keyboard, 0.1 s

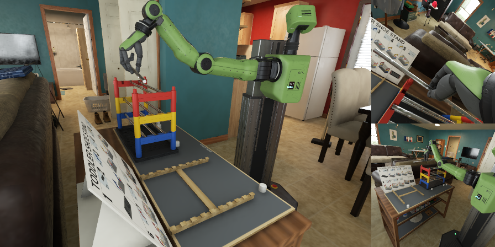R -197 65 783, 9 99 9, -89 12 -44, 6, tips 16 37 125, 20 59 127, 5 58 126, -10 40 66. Base. Camera 441, 1 34 94, 100 -3 0

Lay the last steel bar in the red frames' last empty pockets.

> a9 f1 w22 k1 q1 x6
